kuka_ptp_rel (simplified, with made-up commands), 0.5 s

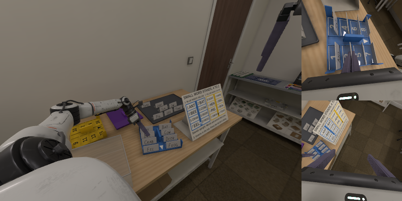R joints 130 -8 -90 37 -76 99 -141, 562 35 521, 40 6 -91, 14 -99 0, 128. L joints 26 73 -38 66 -62 68 -49, 458 479 34, 28 -53 -80, -45 -81 38, 2. Torso joints 392. Base. Camera 129 68 587, 57 65 -50, 75 -66 0

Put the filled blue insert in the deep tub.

R: PTP_REL {A1 0.04, A2 0.11, A3 0.02, A4 0.22, A5 0.02, A6 0.00, A7 0.12}
L: PTP_REL {A1 -0.36, A2 1.68, A3 0.59, A4 0.40, A5 1.18, A6 0.96, A7 -0.32}
L: GRIP(24.0)
